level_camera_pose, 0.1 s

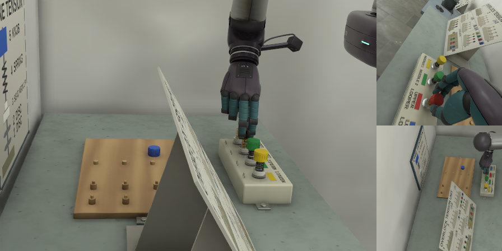R 136 345 1066, 0 100 0, -10 0 -99, 16, tips 14 31 124, 23 62 125, 6 61 125, -10 41 58, -21 40 53. Base. Camera 423, 2 30 95, 100 -5 0
R534586516500600500490500401016t500500500i500500500m500500500r500500500l500500500 B500500500

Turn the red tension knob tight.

R534586516500600500436500423001t503521493i498489497m500490496r499501498
